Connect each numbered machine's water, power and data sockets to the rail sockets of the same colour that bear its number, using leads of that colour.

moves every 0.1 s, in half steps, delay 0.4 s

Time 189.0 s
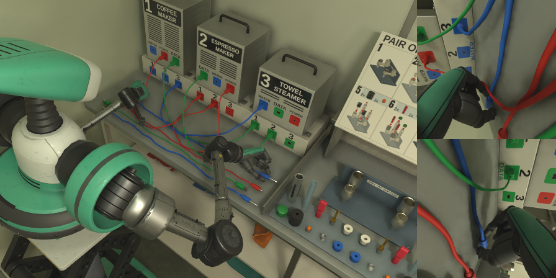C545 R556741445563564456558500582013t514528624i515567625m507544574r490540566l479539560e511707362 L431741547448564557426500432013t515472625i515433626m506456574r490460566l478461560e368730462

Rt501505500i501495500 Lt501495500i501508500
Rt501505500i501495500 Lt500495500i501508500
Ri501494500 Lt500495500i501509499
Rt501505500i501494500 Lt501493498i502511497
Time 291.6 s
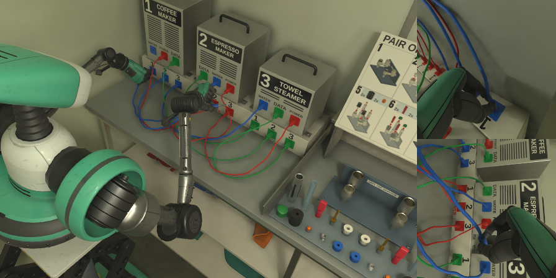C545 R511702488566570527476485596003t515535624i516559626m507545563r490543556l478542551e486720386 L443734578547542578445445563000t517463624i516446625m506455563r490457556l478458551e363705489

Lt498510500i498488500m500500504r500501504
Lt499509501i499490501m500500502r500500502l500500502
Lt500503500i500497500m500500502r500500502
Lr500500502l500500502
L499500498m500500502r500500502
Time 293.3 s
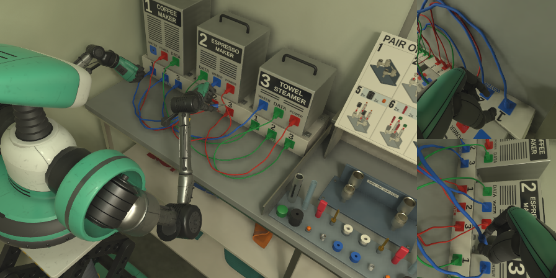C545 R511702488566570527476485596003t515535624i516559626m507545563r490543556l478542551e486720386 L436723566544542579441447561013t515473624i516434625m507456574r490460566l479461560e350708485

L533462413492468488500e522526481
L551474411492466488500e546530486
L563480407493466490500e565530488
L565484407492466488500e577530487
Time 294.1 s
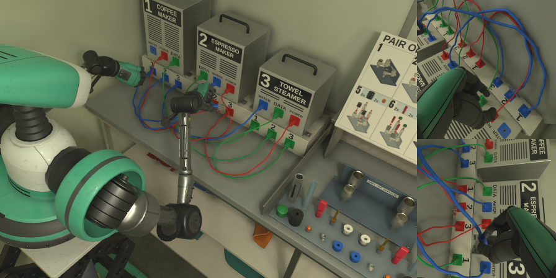C545 R511702488566570527476485596003t515535624i516559626m507545563r490543556l478542551e486721386 L441704532513545588413462533013t515473624i516434625m507456574r490460566l479461560e349716476

L545486435496476491500
L531492457498484495500
L513496481
Rt500512496
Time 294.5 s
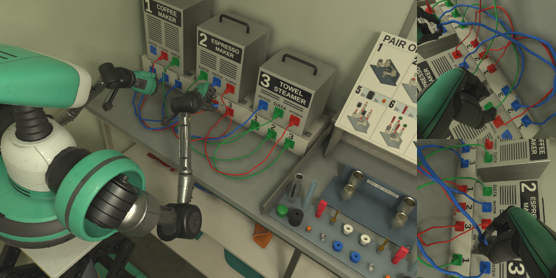C545 R511702488566570527476485596003t515535624i516559626m507545563r490543556l478542551e486721386 L453701514497550587405471514013t515473624i516434625m507456574r490460566l479461560e367721473

hold
hold
hold
B502500507
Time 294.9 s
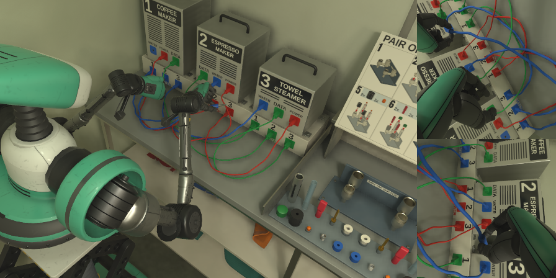C545 R511702488566570527476485596003t515535624i516559626m507545563r490543556l478542551e486720386 L459699506490551585404474505013t515473624i516434625m507456574r490460566l479461560e378720470

B504501520
B507503536
B510506549
L499500503 B512507560
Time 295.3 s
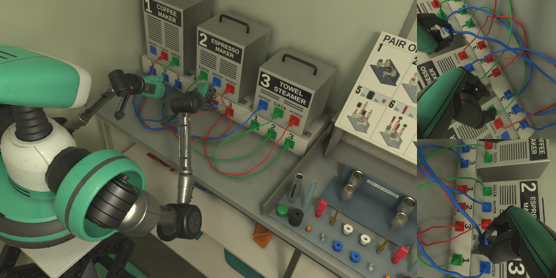C545 R511702488566570527476485596003t515535624i516559626m507545563r490543556l478542551e486720386 L459699506491551585404474505013t515473624i516434625m507456574r490460566l479461560e378721470

B514508569
B515509575
B516509578
B515509578
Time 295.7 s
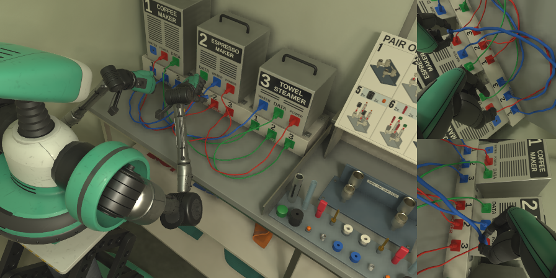C545 R500702503563570535465485593003t514535624i516559626m507545563r490543556l478542551e487721396 L446699515481551584404474494013t515473624i516434625m507456574r490460566l479461560e372721470

Rt503512496 B514508575
B513508568
B512507558
B510505547
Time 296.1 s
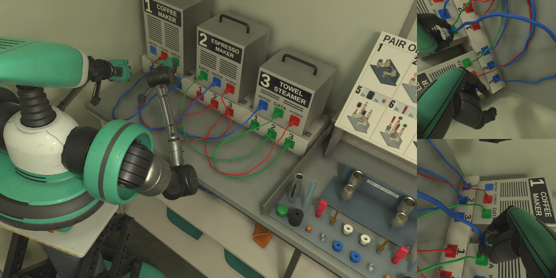C545 R474702529554570547447485583003t514535624i516559626m507545563r490543556l478542551e484720421 L419699529464551578407474474013t515473624i516434625m507456574r490460566l479461560e356720470

B507503534
B503502519
hold
L501498496
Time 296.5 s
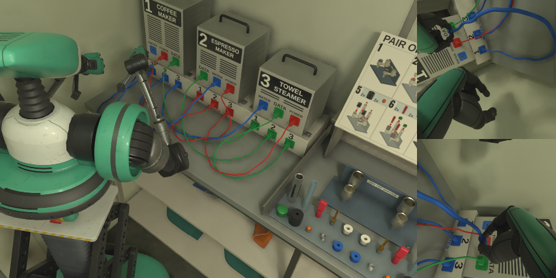C545 R448702546545570556432485572003t515535624i516559626m507545563r490543556l478542551e477720443 L393699536450551570413474457013t515473624i516434625m507456574r490460566l479461560e342720465

hold
hold
hold
hold
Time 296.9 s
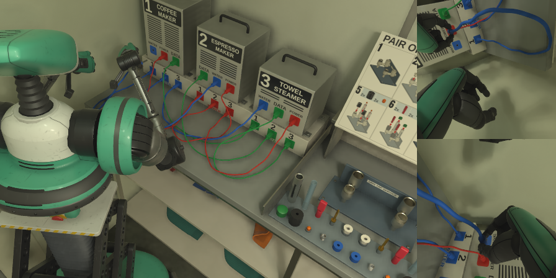C545 R440702549542570558429485569003t515535624i516559626m507545563r490543556l478542551e473720450 L386699536447551567415474453013t515473624i516434625m507456574r490460566l479461560e337721463

hold
hold
R493500509502498500500
R485502524504498503500
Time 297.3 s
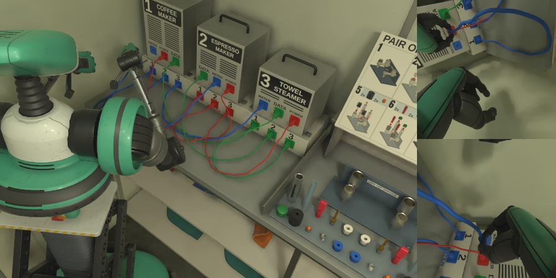C545 R440702549542570558429485569003t515535624i516559626m507545563r490543556l478542551e473720449 L387699536447551567415474453013t515473624i516434625m507456574r490460566l479461560e337721463

R472506545505496505500e503482523
R466508558507494505500e504476529
R478510560507494505500t504513496i502487496e501482524
R493514556507494507500t504516495i503485495
R510514548507496505500t504518494i503482494
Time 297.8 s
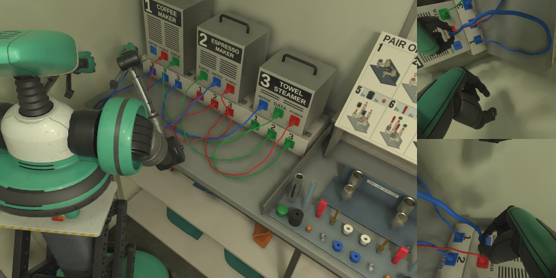C545 R439702551541569559428484568003t515535624i516559626m507545563r490543556l478542551e473720450 L387699536447551568415474453013t515473624i516434625m507456574r490460566l479461560e337721463

R523514539507496505500t503520493i503480492
R528514532506496503500t504522491i503478490
R527514528504498503500t504524490i503476489
R519510523t504521492i502479491
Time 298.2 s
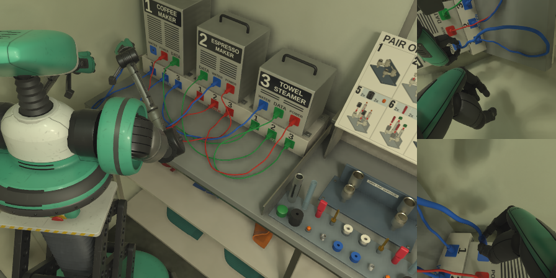C545 R434704563536568564426479564003t515535624i516559626m507545563r490543556l478542551e472716455 L386699536447551567415474453013t515473624i516434625m507456574r490460566l479461560e337721463

R512506514t503514496i499486495
R505502507t504511497i499489496
hold
hold
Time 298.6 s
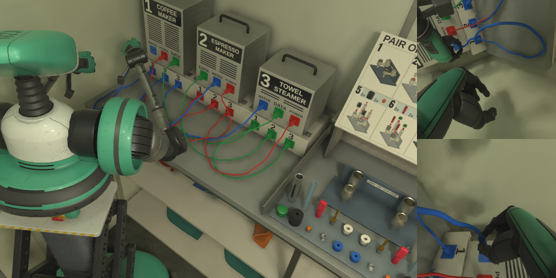C545 R439707570533566567425475562002t515535624i519559626m507545563r490543556l478542551e474715456 L387699536447551568415474453013t515473624i516434625m507456574r490460566l479461560e338721463

Rt502513496
hold
hold
R498500500
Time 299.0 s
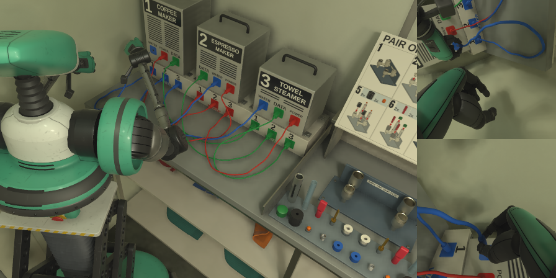C545 R441708573533566567426474562003t516534625i516559626m507545563r490543556l478542551e475715457 L387699536447551567415474453013t515473624i516434625m507456574r490460566l479461560e338721463

R496500499
hold
hold
hold
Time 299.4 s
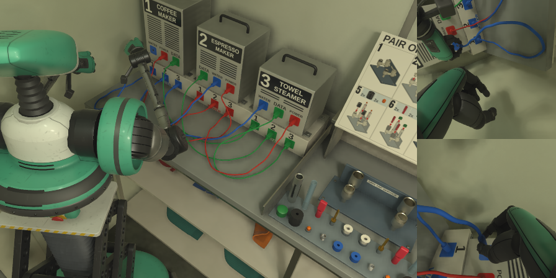C545 R441708573533566567426474562003t516534625i516559626m507545563r490543556l478542551e475715456 L387699536447551567415474453013t515473624i516434625m507456574r490460566l479461560e338721463

hold
R505498507502500500500
R510500513
R514500520
R514498520
R512498518
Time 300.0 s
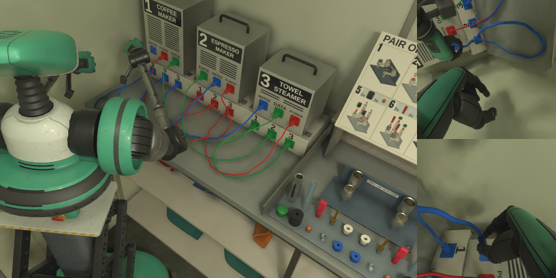C545 R440708573533566567426474562003t516534625i516559626m507545563r490543556l478542551e475715457 L387699536447551567415474453013t515473624i516434625m507456574r490460566l479461560e338721463

R510500513502502500500
R509498511
R509498509
R505500507507502495500
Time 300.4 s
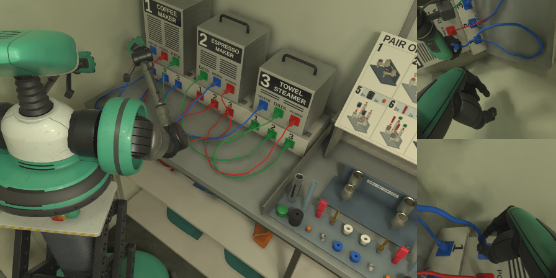C545 R443708576533566568426474561003t516534625i516559626m507545563r490543556l478542551e475713458 L387699536447551567415474453013t515473624i516434625m507456574r490460566l479461560e338721463

R501504504514506488500
R498506502523508481500
R496504499527510477500
R496506497527510479500e487522478
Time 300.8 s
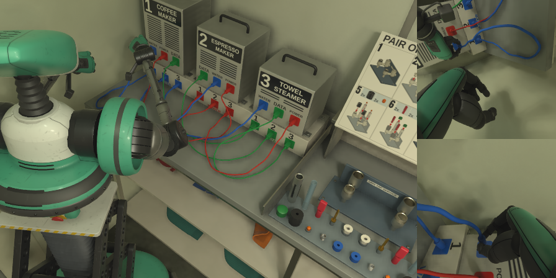C545 R445708579534565568426473562003t516534625i516559626m507545563r490543556l478542551e475712459 L387699536447551567415474453013t515473624i516434625m507456574r490460566l479461560e338721463

R496506497523508481500e494516483
R498502498516506488500
R500502498507502495500
hold
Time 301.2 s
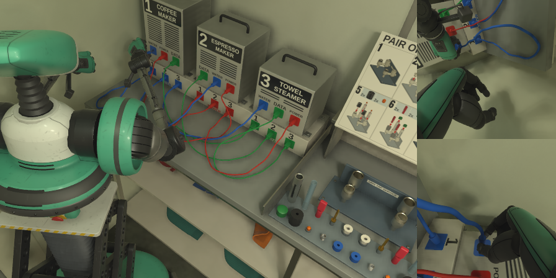C545 R445709579545549575426474562003t517534625i516559626m507545563r490543556l478542551e473715456 L387699536447551567415474453013t515473624i516434625m507456574r490460566l479461560e338721463

Rt500513496
hold
R500498500
hold
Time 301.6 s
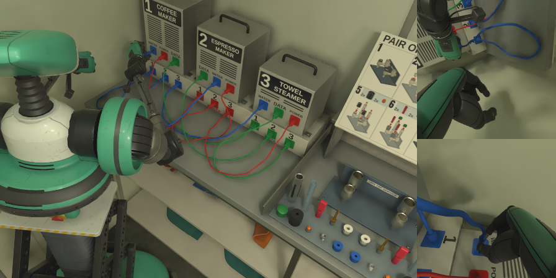C545 R445709579550538577426473562003t517534625i516559626m507545563r490543556l478542551e471718454 L387699536447551567415474453013t515473624i516434625m507456574r490460566l479461560e338721463

R500496500
hold
hold
hold
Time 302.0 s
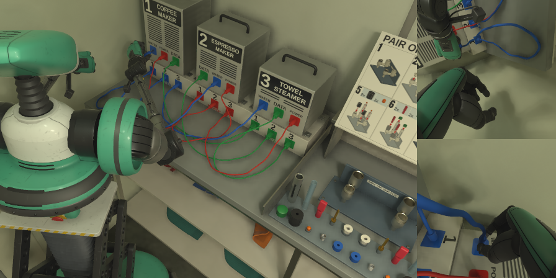C545 R445709579550538577426473562003t516534625i516559626m507545563r490543556l478542551e472718454 L387699536447551567415474453013t515473624i516434625m507456574r490460566l479461560e338721463

R508500503498496502500
R515500508496492503500t500515495i501488496
R520500515496492503500t501517494i502486495
R520502517498494500500t501520493i503483494
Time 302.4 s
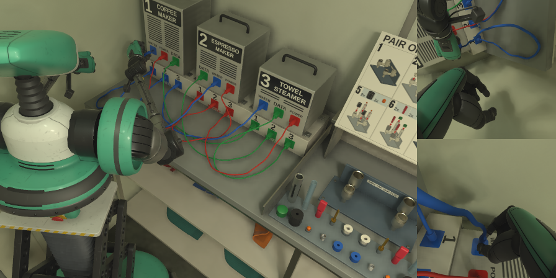C545 R445709579550538577426473562003t516534625i516559626m507545563r490543556l478542551e472718454 L387699536447551567415474453013t515473624i516434625m507456574r490460566l479461560e338721463

R516502514500496500500t501522492i504479492
Rt501524490i503476490
Rt501526488i503473487
Rt501528487i501469484
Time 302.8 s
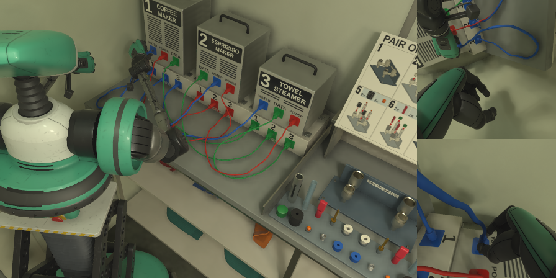C545 R446709581546541579423474559002t517535624i516559626m507545563r490543556l478542551e475716455 L386699536447551568415474453013t515473624i516434625m507456574r490460566l479461560e337721463

Rt501521491i500474488
R505500505504500497500t502507498i502491498
R504496501507500495500t501500500i502501500
Rt500499500i501502500
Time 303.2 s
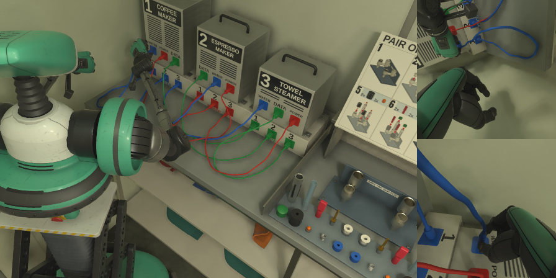C545 R447709581545541580423473557001t516537624i518560626m507545563r490543556l478542551e477715456 L386699536447551568415474453013t515473624i516434625m507456574r490460566l479461560e337721463

R502498502502500498500t500499500i501502500
Rt500498500i501502500
R498500498t500494500i502505500m500499502r500499501l500499501
R493500491t499492500i499505499m500499505r500499502l501497503
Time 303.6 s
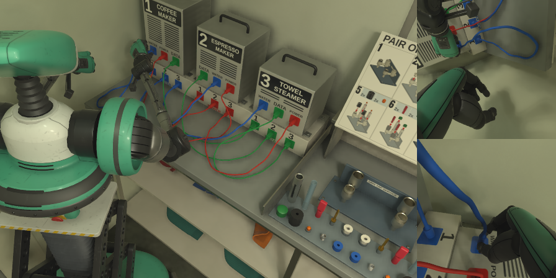C545 R447708581546538581422473556003t517535624i519561627m507545563r490543556l478542551e477715455 L387699536447551568415474453013t515473624i516434625m507456574r490460566l479461560e338721463

R488502486t499495500i497503499m499499506r500498506l501498506
R482504482t498498500i496500499m499500506r500499504l501499504
R484504482i497499500m500500506r500499507
R489502489i498499500m500500505l500500502
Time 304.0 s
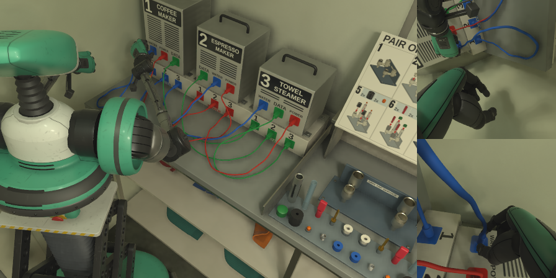C545 R447708582546537581422473556009t517531624i520565626m507545564r490543556l478542551e477715455 L387699536447551568415474453013t515473624i516434625m507456574r490460566l479461560e338721463

Rr500499503
Rr500500502
Rl501500502
hold
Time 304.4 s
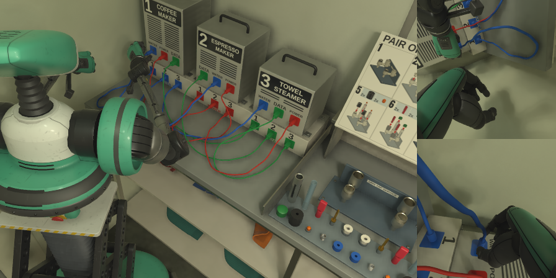C545 R444709578546537581422473556013t515527624i516567626m506544572r490541563l478540556e476717453 L387699536447551567415474453013t515473624i516434625m507456574r490460566l479461560e338721463

hold
Rt500504500i500495500
R498500500500500498500
Rt500504500i500494500
Rt500503500i500494500
Rt500503500i501494500
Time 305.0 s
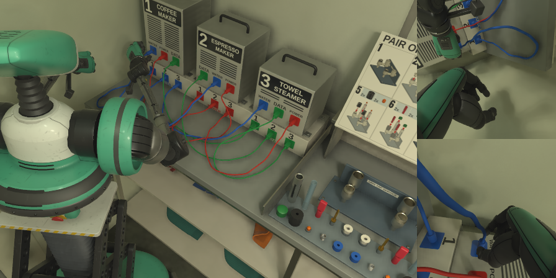C545 R444709578546537581422473556013t515528624i515566626m506544574r490541566l479540559e476718453 L387699536447551567415474453013t515473624i516434625m507456574r490460566l479461560e338721463

Rt500503500i501494500
Rt500504500i500499499
Rt500502500
Rt500504499i501493498r500500499
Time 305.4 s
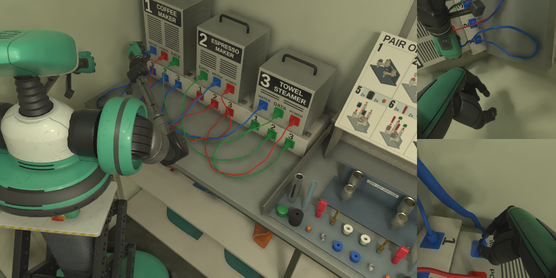C545 R444709578546536581421474556004t515532624i516559626m506544574r490541566l479540559e475718453 L387699536447551567415474453013t515473624i516434625m507456574r490460566l479461560e338721463

Rt500506498i501490498m500500497r500500497l500500498
hold
Ri501491497m500500497r500500497l501500497
R508500503t501506498i502491497m500500497r500500497
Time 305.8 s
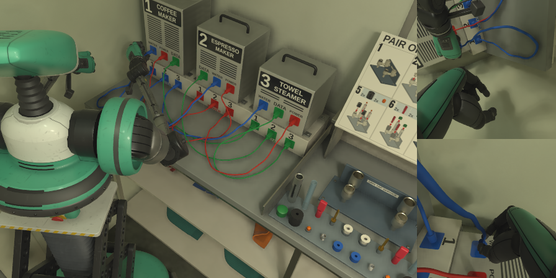C545 R444709578546537581421474556001t515534624i516557625m506544574r490541566l479540559e475718453 L387699536447551568415474453013t515473624i516434625m507456574r490460566l479461560e338721463

R511500508t501508498i502490497m500500497l501501498
R513502508t501509497i502489496m500500497r500500497l500500498
R511502508500502500500t500506498i501492497m500500497l500501498
Ri501491497m500500499r500501499l500500499
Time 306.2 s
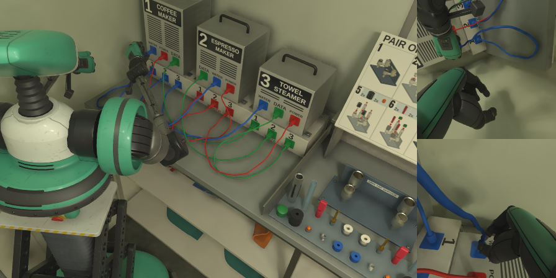C545 R443709578546536581421474556000t515536624i516554626m506544571r490540563l479540556e475718453 L386699536447551567415474453013t515473624i516434625m507456574r490460566l479461560e338721463

Ri501492497
Rm500500501l500500501
R517502512
R524502517
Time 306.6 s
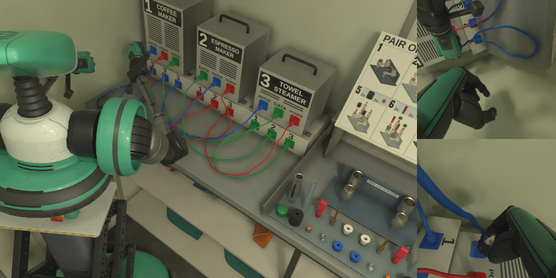C545 R444709578546537581422474556000t516536624i517554626m506544567r490540560l479540554e476717453 L386699536447551568415474453013t515473624i516434625m507456574r490460566l479461560e337721463

R530502520
R531504522
R528504520
hold
hold
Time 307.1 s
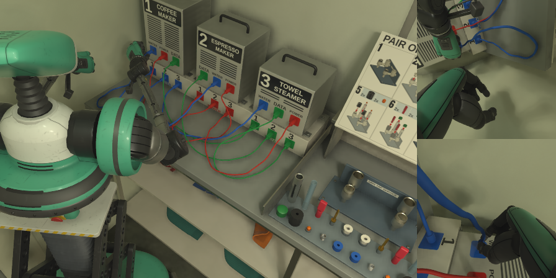C545 R444709579546537581421474556000t516536624i517554625m506544567r490541560l478541554e476717453 L386699536447551568415474453013t515473624i516434625m507456574r490460566l479461560e337721463

hold
R524502517
R527500522
R529500522
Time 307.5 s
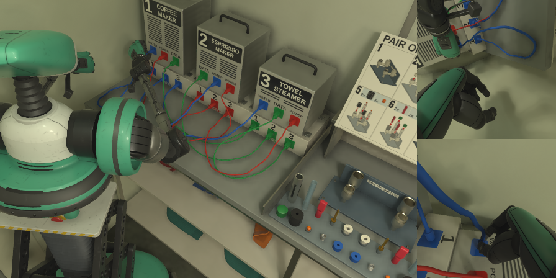C545 R445709580545537581421473556000t517536623i517555626m506544568r490541560l478541554e477716454 L386699536447551568415474453013t515473624i516434625m507456574r490460566l479461560e337721463

hold
hold
R526502518
R509502505
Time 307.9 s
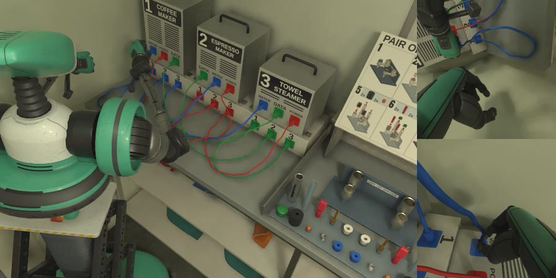C545 R445708581545537581421473556000t518536623i517554625m506544568r490541560l478541554e477716455 L386699535447551568415475453013t515473624i516434625m507456574r490460566l479461560e337721463

R493502493
R489502491
hold
Rt500507498i502490497m500500501r500500501
Rt500508498i502489496r499500500
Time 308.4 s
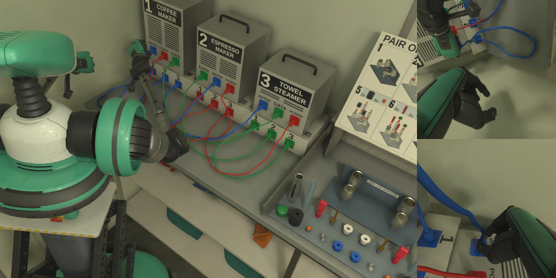C545 R445708580546537581422474556000t518536623i517554625m506544568r490541560l478541554e476716455 L386699536447551568415474453013t515473624i516434625m507456574r490460566l479461560e338721463

Ri502488496m500499500r500500499
Rt500504499i500494498m500500501r500500501l501499501
R495498495t500496500i499504499m500500504r500499503l501499503
Rt500492501i499511500m500500506r500499505l500499504
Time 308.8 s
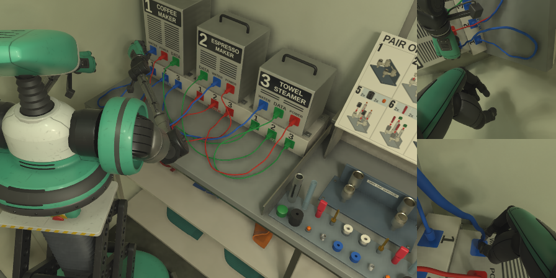C545 R445709580547537581422474557000t516537623i516555626m506544568r490541560l478541554e475717454 L387699537447551568415474453013t515473624i516434625m507456574r490460566l479461560e338721464

Rt500491501i499512500m500499504r500499504l500499504
Rm500500502r500500502l500500502
Rt500497500i499503500r500500501
hold
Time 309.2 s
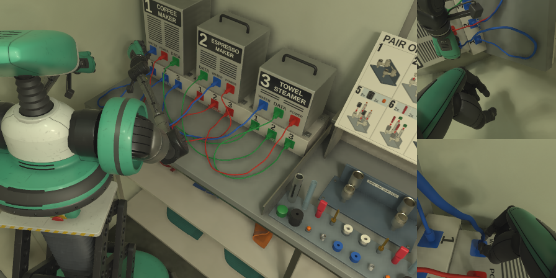C545 R444709580546537581422474557000t515535624i516556625m506544571r490540563l479539557e475717454 L387699536447551567415474453013t515473624i516434625m507456574r490460566l479461560e338721463

hold
R499496496
R495492489
R489482476
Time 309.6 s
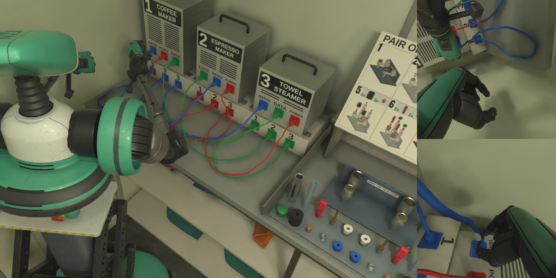C545 R444709579546537581422474557013t515527624i515566626m506544574r490540566l478539559e475717454 L387699536447551567415474453013t515473624i516434625m507456574r490460566l479461560e337721463

R482472465
R476462454498500498500
R473460444497502496500
R471462428489502492500
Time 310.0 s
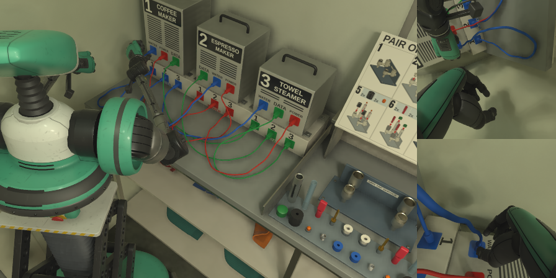C545 R443708578546537581422474557013t515527624i515566626m506544574r490540566l478539559e475717453 L387699536447551567415474453013t515473624i516434625m507456574r490460566l479461560e338721463

R471470413483504490500
R479486400478504487500
R488500394476504485500
R494514390474504482500
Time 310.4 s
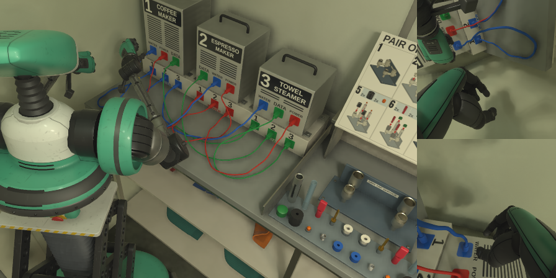C545 R439700568548537580422476558013t515527624i515566626m506544574r490540566l478539559e476719451 L387699536447551567415474453013t515473624i516434625m507456574r490460566l479461560e338721463

R496524389474506482500
R498528389474506482500
R500526389474506482500
R500526391474506484500
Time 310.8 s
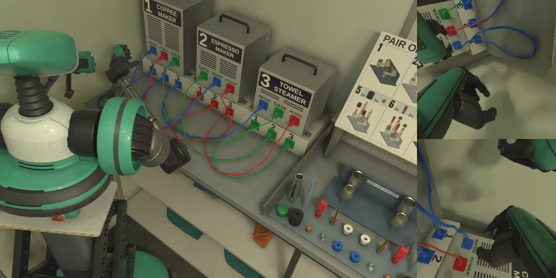C545 R435698547553544573422492561013t515527624i515566626m506544574r490540566l478539559e477721448 L387699536447551567415474453013t515473624i516434625m507456574r490460566l479461560e338721463

R499526397476506485500
R498520421481504487500
R501514448487504492500
R501508474492502497500
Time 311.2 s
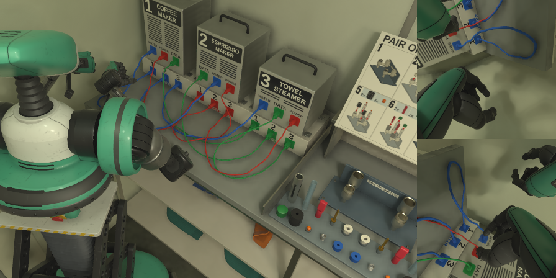C545 R435703524561548563424512564013t515527624i515566626m506544574r490540566l478539559e479723442 L387699536447551567415474453013t515473624i516434625m507456574r490460566l479461560e338721463

hold
hold
hold
E498500
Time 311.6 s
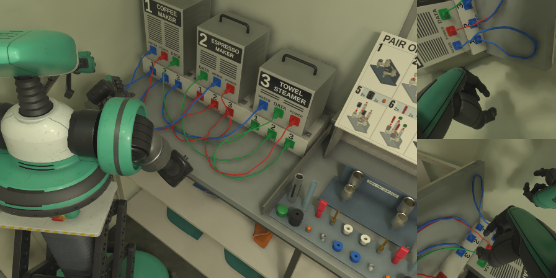C545 R435707509566551556427525563013t515527624i515566626m506544574r490540566l478539559e479725438 L387699536447551567415474453013t515473624i516434625m507456574r490460566l479461560e338721463

E483500
E456502
E421503
E389505
E366506
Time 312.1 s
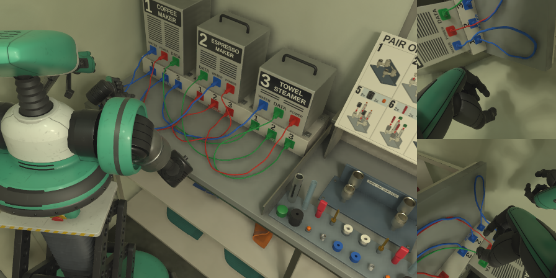C545 R435707509566551556427525563013t515527624i515566626m506544574r490540566l478539559e479725438 L387699536447551567415474453013t515473624i516434625m507456574r490460566l479461560e338721463

E356506
E362506
R500498500499500498500 E382505
E414504
